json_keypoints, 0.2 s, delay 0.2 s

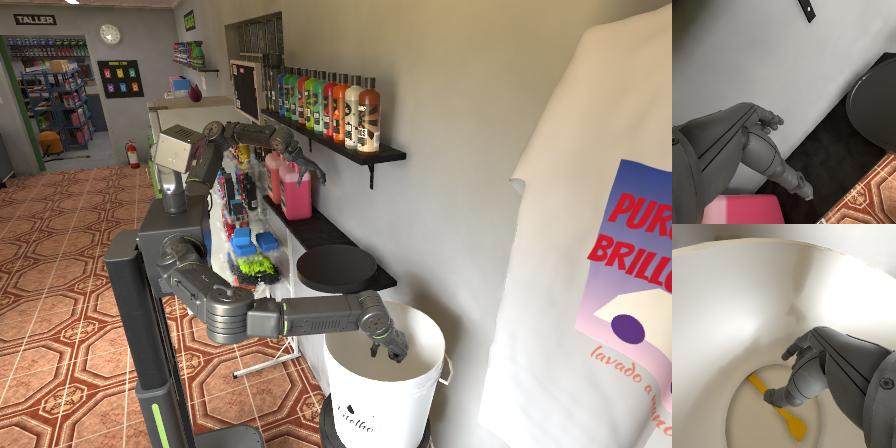R 551 -466 10, -18 28 -95, 97 -9 -21, 31, tips 12 9 104, 13 69 105, 5 37 62, -8 34 55, -18 32 50. L 505 209 240, 0 0 -100, -100 0 0, 81, tips 13 10 103, 18 -89 104, 3 -89 105, -11 -90 102, -24 -88 86. Camera 239 -1158 714, 23 88 -42, 97 -26 0
{"right": {"points": [572.2, -499.3, 123.0, 526.5, -464.1, 14.7, 575.9, -468.4, 4.3], "thumb": [12.4, 9.3, 104.4], "index": [12.8, 68.5, 105.3], "middle": [5.4, 36.5, 62.2], "ring": [-8.2, 33.7, 55.4], "little": [-17.7, 32.4, 50.3]}, "left": {"points": [505.1, 209.3, 360.1, 454.7, 209.4, 240.1, 555.3, 209.4, 240.0], "thumb": [12.6, 10.3, 103.3], "index": [17.8, -89.0, 104.3], "middle": [3.3, -89.5, 105.3], "ring": [-10.6, -90.1, 102.1], "little": [-23.6, -87.9, 85.7]}}

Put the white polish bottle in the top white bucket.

{"right": {"points": [569.1, -499.1, 177.4, 525.0, -465.2, 68.1, 574.6, -469.7, 58.5], "thumb": [12.5, 9.1, 104.1], "index": [12.1, 68.2, 105.2], "middle": [5.4, 36.8, 61.8], "ring": [-8.2, 33.5, 55.1], "little": [-17.6, 32.4, 50.4]}, "left": {"points": [505.0, 209.4, 360.1, 454.6, 209.3, 240.1, 555.2, 209.4, 240.1]}}
